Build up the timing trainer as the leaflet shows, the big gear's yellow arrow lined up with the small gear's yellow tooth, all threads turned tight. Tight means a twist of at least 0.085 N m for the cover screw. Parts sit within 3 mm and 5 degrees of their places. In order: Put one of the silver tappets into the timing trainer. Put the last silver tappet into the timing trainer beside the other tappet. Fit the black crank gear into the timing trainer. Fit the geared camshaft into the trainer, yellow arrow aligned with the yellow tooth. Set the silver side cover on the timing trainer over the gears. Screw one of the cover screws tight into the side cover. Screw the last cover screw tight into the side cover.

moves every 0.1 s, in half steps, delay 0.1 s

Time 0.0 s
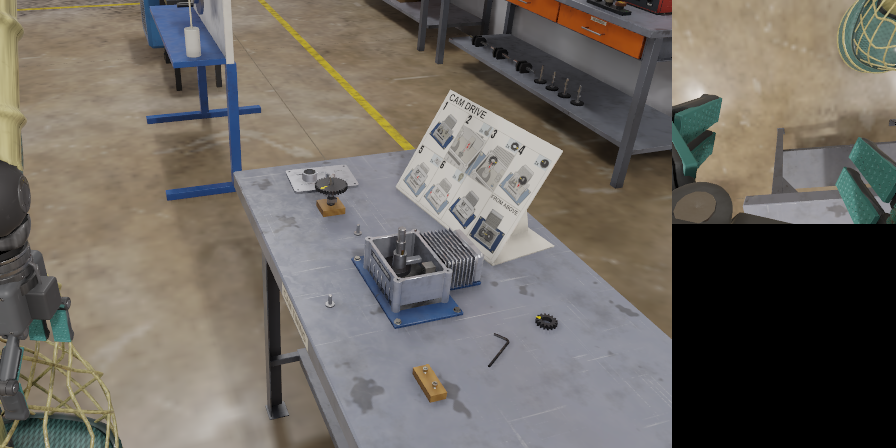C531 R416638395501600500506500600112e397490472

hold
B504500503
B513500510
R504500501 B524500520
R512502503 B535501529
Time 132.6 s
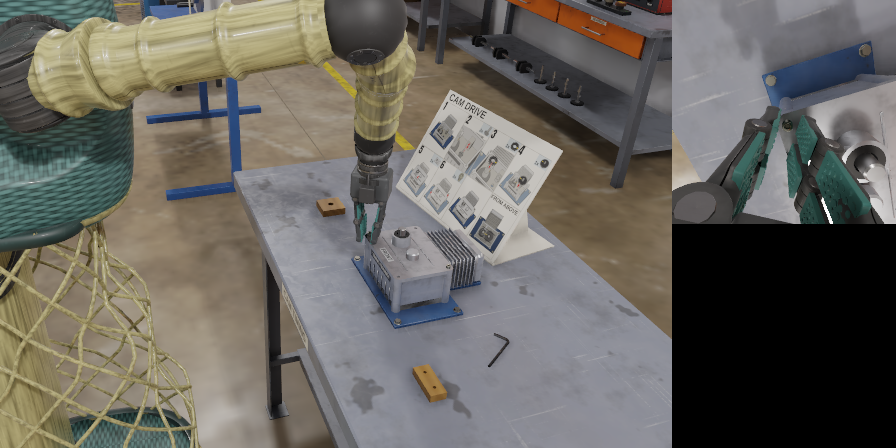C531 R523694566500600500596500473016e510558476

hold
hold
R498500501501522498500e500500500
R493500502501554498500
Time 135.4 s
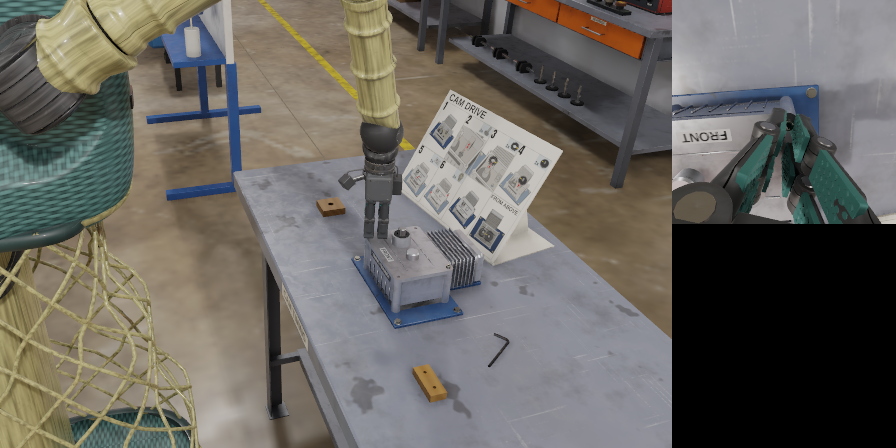C531 R527694569501600501515499599008e497527529

R492498492498610499500e474486557
R490498493498610499500e474488555
R487498494499612502500
R487498496499612502500
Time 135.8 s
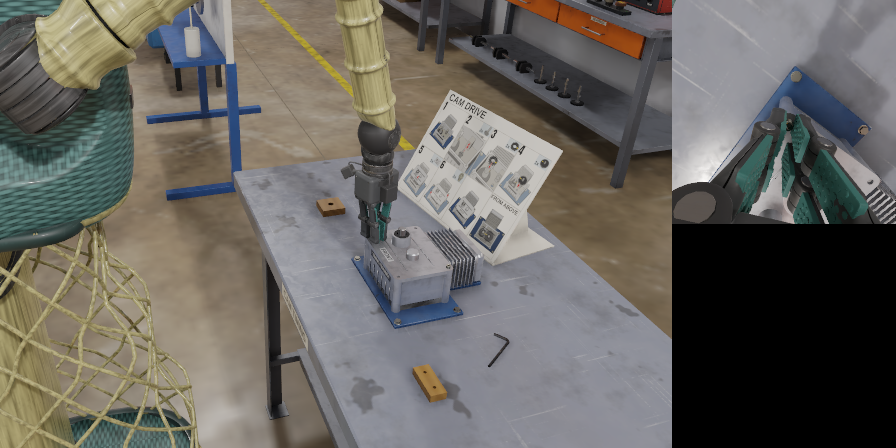C531 R526694567501600500578499562008e491524541

R485498500499612502500
R487498503499610502500
R486498504499610502500e475498547
R490498506499598502500e478500542
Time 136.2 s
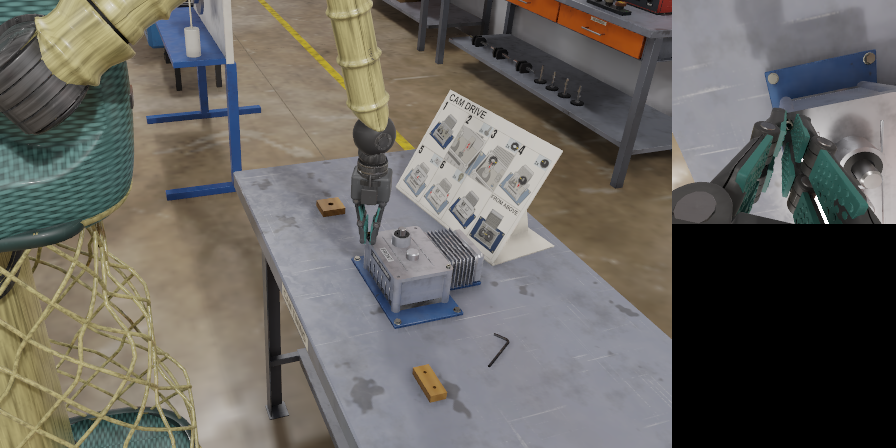C531 R523694566501600500596500472008e486523552

R492498506500582500500e480500536
R495498505500550500500e488500522
R497498503500520500500
hold
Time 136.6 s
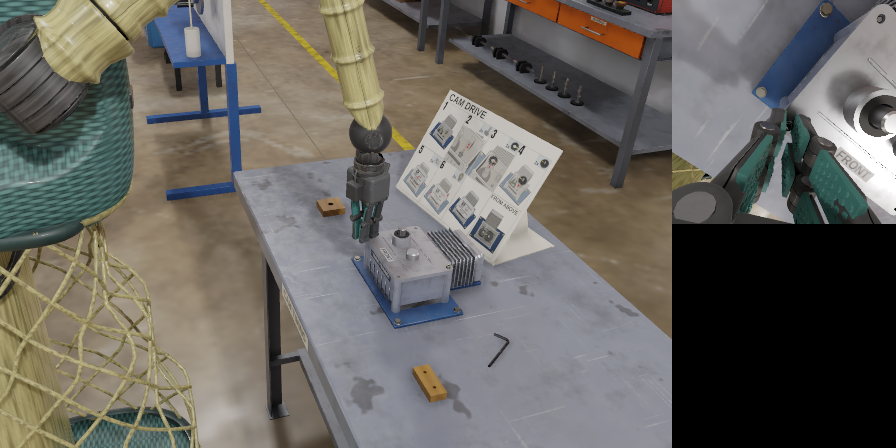C531 R521694568500600500564500423009e482523559

hold
R498498499500498500510
hold
hold
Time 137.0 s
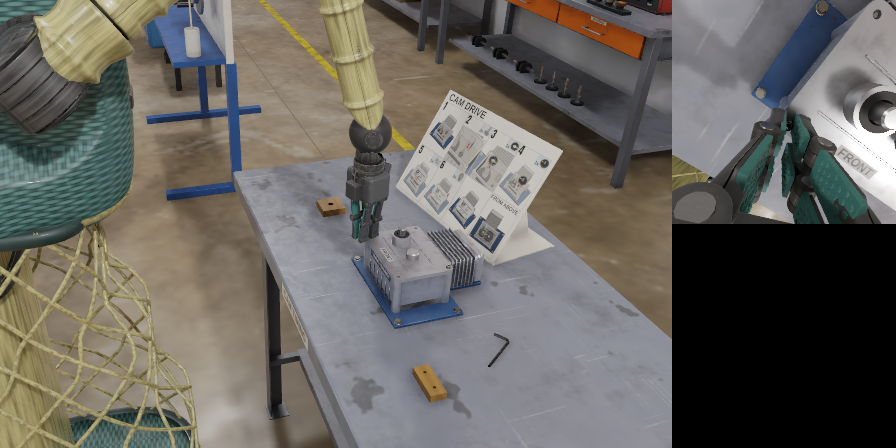C531 R521695568500600500563500422010e482523560

R500500500
R502500501500488500500
R505498497500460500500
R505498495500428500500
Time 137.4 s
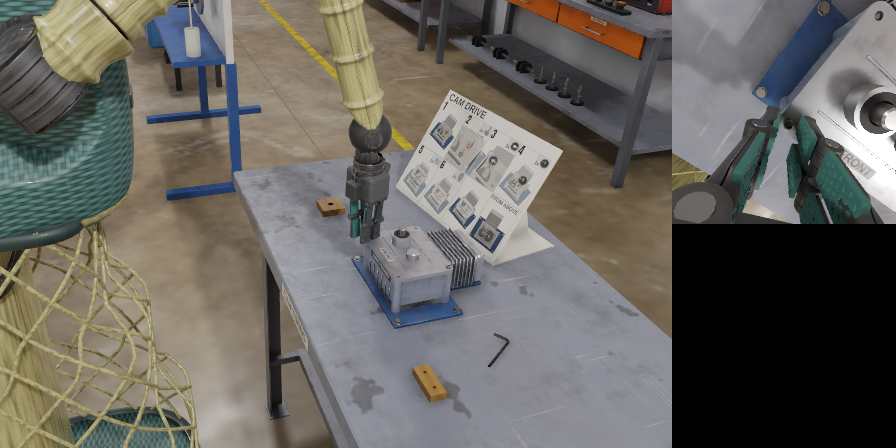C531 R521694568500600500565500424019e482523559

R508500494500406500500
R512500495500394500500
R513500497500388500500e528502443
R512500501500388500500
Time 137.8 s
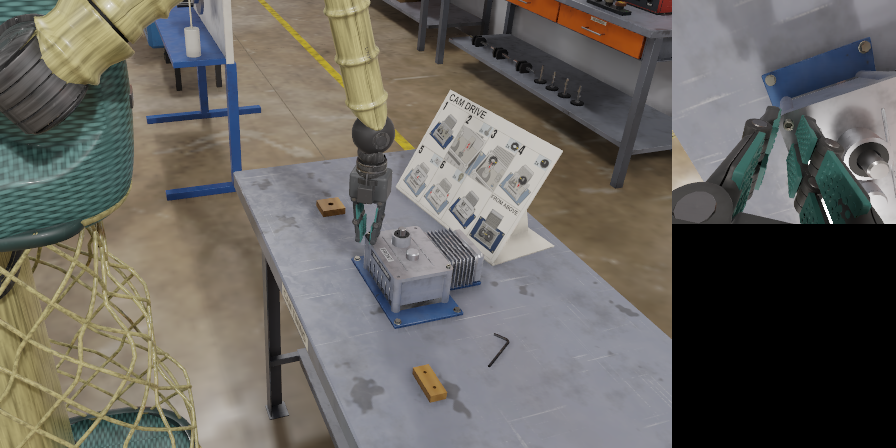C531 R523694566501600500598499480019e486523551

R512498503500388500500
R510498507500390500500
R508500508500390500500
R507500510500388500500e528514443
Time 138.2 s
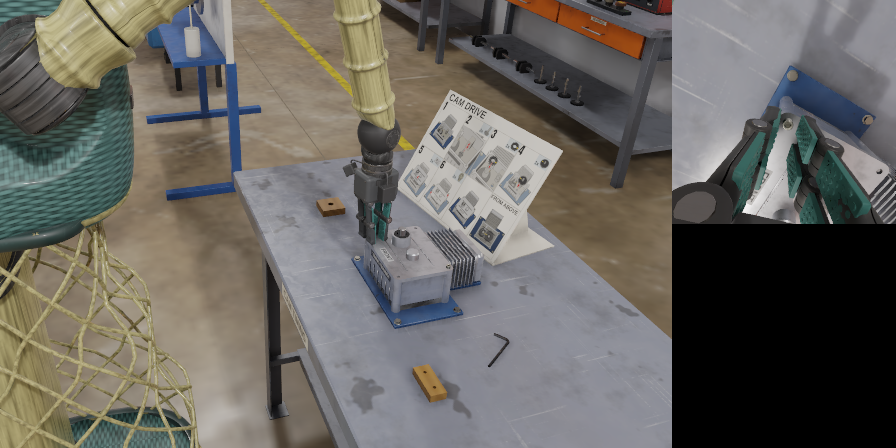C531 R525694567500600500586500551019e491524540

R506500510500390500500e527516441
R503500511500390500500e526518443
R499500512500390500500e524520442
R496500513500388500500e525522440
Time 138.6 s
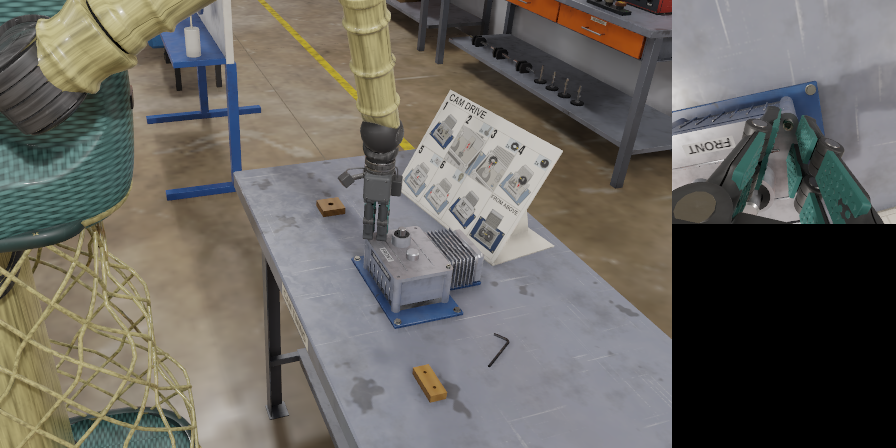C531 R527694569500600500508500600019e497527528

R494500513500388500500e525528439
R495498511501390498500e523528440
R492500508500390500500
R488500507500388500500
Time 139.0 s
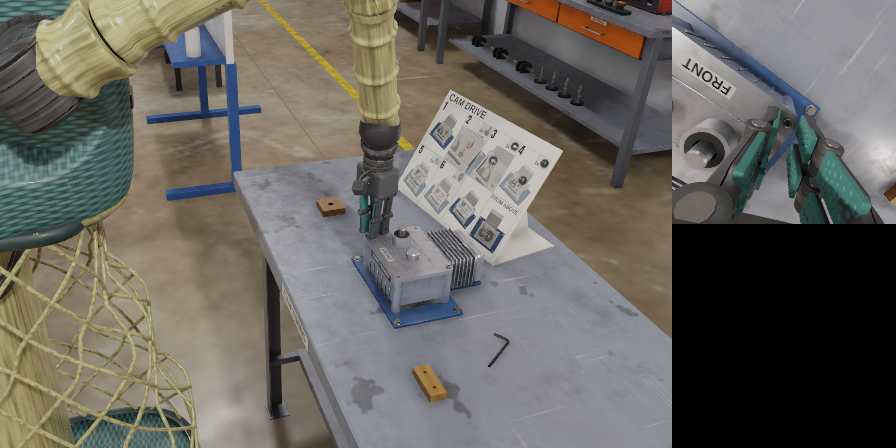C531 R526694572500600500431500572019e502533515

R488500507500388500500e517530447
R484500504500390500500e517532447
R486500498500390500500e514528450
R489500495500390500500e510526455
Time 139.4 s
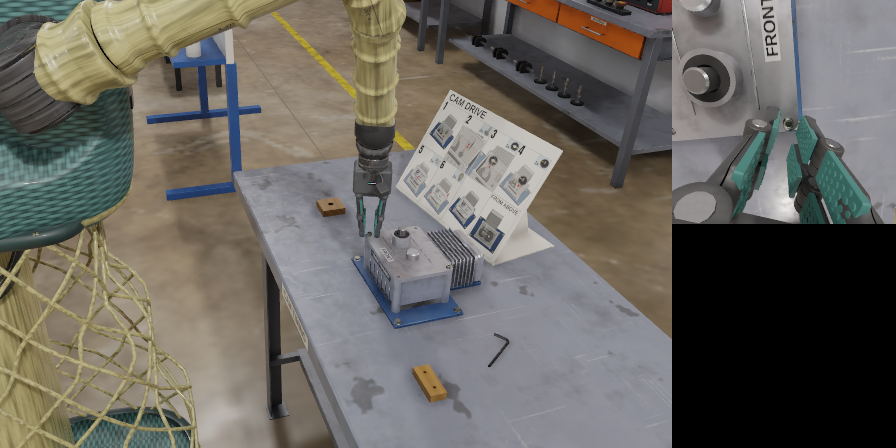C531 R523694573500600500400500496019e506540504

R489502495500392500500e509526459
R491500495500392500500e507522458
R492500492500394500500e506522462
R493500488500394500500e504520464
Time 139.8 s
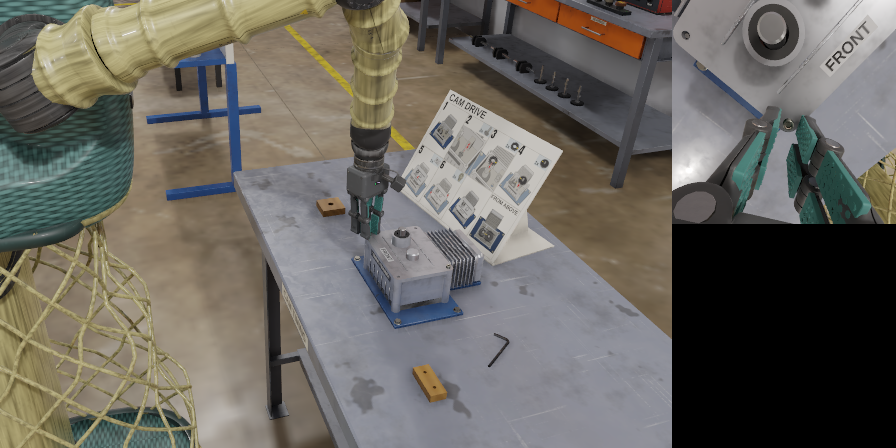C531 R521694572500600500435500424019e508545495

R497500489500396500500e503518466
R499500489500398500500e503518468
R501500490500398500500e502518469
R503500490500398500500e502516471
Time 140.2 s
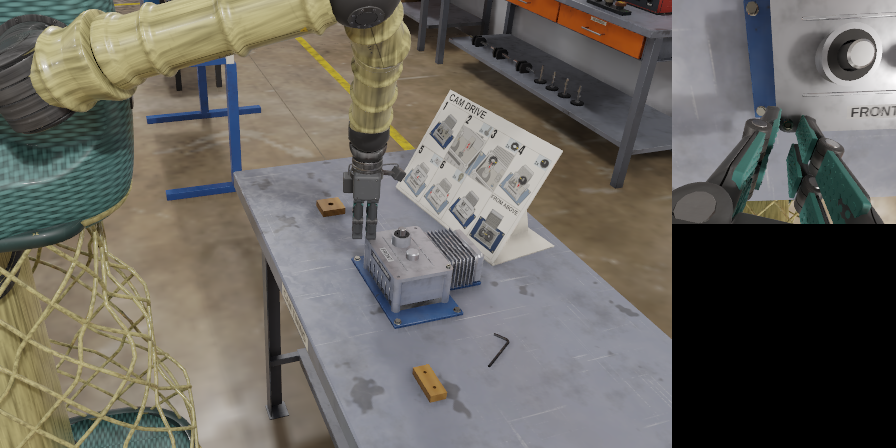C531 R520694569500600500508500400019e509549487

R505500491498400499500e503516476
R507500491500402500500e502516478
R508500494500406500500e501514480
R507500496500416500500e500512484
